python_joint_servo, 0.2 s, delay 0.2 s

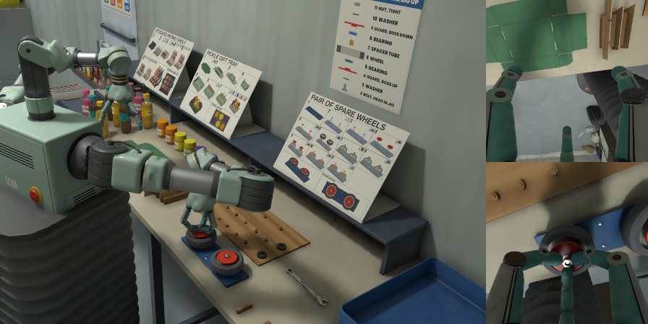R joints 79 68 -97 138 -136 97 22, 318 -295 57, 0 0 -100, -94 -34 0, 16, tips 0 -16 132, 14 8 132, -14 8 132. L joints 107 40 -95 104 -113 114 -63, 479 192 250, 0 0 -100, 0 -100 0, 142, tips 0 82 147, 71 -41 147, -71 -41 147. Torso joints 413. Base. Camera -640 -1026 923, 76 46 -46, 54 -84 4
right.servo_j([1.377, 1.193, -1.698, 2.409, -2.365, 1.701, 0.379])
right.gripper.move(0.016)
right.move_thumb(0.000, -0.016, 0.132)
right.move_index(0.014, 0.008, 0.132)
right.move_middle(-0.014, 0.008, 0.132)
left.servo_j([1.874, 0.699, -1.655, 1.819, -1.975, 1.985, -1.108])
left.gripper.move(0.142)
left.move_thumb(0.000, 0.082, 0.147)
left.move_index(0.071, -0.041, 0.147)
left.move_middle(-0.071, -0.041, 0.147)
torso.move(0.413)
base.move(0.000, 0.000, 0.000)

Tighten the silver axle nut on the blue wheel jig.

right.servo_j([1.524, 1.182, -1.872, 2.414, -2.328, 1.617, -0.595])
right.move_middle(-0.014, 0.008, 0.133)
left.servo_j([1.876, 0.699, -1.655, 1.818, -1.974, 1.987, -1.109])
torso.move(0.412)
